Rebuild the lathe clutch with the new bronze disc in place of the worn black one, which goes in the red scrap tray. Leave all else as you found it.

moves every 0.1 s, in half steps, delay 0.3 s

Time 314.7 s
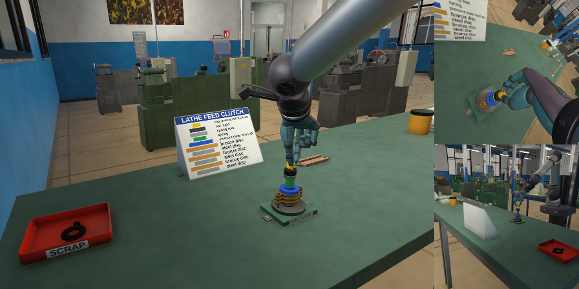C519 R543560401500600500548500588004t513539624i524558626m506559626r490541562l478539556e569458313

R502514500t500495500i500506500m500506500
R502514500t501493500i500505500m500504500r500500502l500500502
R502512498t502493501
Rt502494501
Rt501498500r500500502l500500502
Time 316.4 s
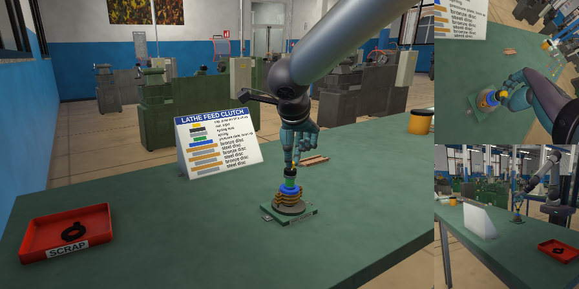C519 R543562401500600500548500588010t515534624i524560625m506560625r491540564l479539557e569458314

hold
Rr499500497l500500498
hold
Rr500501498l500501498
hold
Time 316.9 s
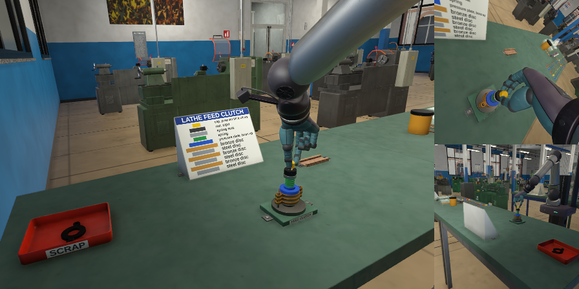C519 R543562401500600500548500588010t515534624i524560625m505559625r491540560l479540554e569458314

hold
R502496498t500509497i499495498m500496498
Rt500501500i500500501m500500501r500499500l500499501
R502498498t500498500i500502500m500502500
R502496498t500496500i500504500m500504500
R502484498t500492500i500508499m500509499r500500502l500500502
R502468500r500500503l500500503
R502446498m501505500r500499504l500500503
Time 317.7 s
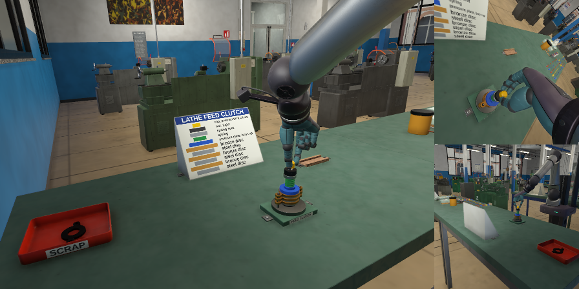C519 R543562401500600500548500588013t515532624i524561626m505560626r491540557l478541553e569458314

R504430496r499501505l500500503
R504416492
R506410490r500501503l500500502
R506414486r500500502
R506424486
